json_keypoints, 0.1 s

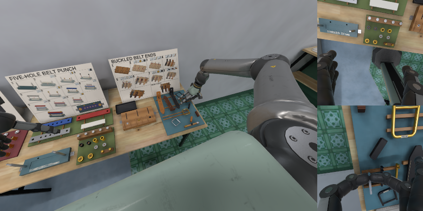R 532 -466 33, 0 15 -99, 8 99 15, 0, tips 0 -10 129, 23 90 139, 0 6 130, -23 90 139. L 400 338 347, 0 0 -100, 0 -100 0, 126, tips 0 76 145, 23 -74 147, 0 -74 147, -23 -74 147. Base. Head -22 54. Camera 123 -28 707, 54 -22 -81, -37 -93 0
{"right": {"points": [532.1, -484.5, 151.4, 531.5, -476.0, 31.2, 533.1, -456.3, 34.3], "thumb": [0.0, -10.4, 128.5], "index": [23.0, 89.7, 139.3], "middle": [0.0, 6.4, 129.7], "ring": [-23.0, 90.0, 139.3]}, "left": {"points": [400.1, 337.4, 466.9, 399.7, 264.6, 346.8, 399.7, 410.7, 347.0], "thumb": [0.0, 75.7, 144.9], "index": [23.0, -74.0, 146.6], "middle": [0.0, -74.0, 146.6], "ring": [-23.0, -74.0, 146.6]}, "base": [0.0, 0.0, 0.000], "head": [-0.384, 0.943]}

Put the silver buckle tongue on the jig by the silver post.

{"right": {"points": [533.7, -453.9, 167.3, 533.0, -445.6, 47.2, 534.7, -425.7, 50.3], "thumb": [0.0, -8.4, 127.6], "index": [23.0, 84.7, 141.8], "middle": [0.0, 3.4, 128.7], "ring": [-23.0, 86.5, 141.1]}, "left": {"points": [399.8, 337.8, 466.9, 399.5, 264.8, 346.9, 399.5, 410.9, 347.0]}, "head": [-0.381, 0.944]}
